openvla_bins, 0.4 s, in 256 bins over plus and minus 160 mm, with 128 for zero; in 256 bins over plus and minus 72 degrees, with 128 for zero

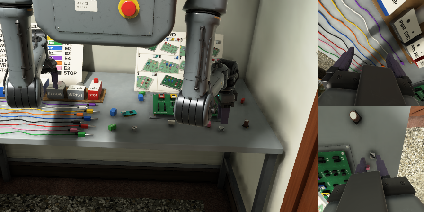R 251 47 1300, 3 87 48, 12 48 -87, 31. L -473 -71 1344, -5 88 47, 76 -27 59, 94. Base. Camera 696, 5 -88 -47

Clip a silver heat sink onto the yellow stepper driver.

129 141 133 128 130 129 84 128 128 128 128 128 128 255 128 128 128
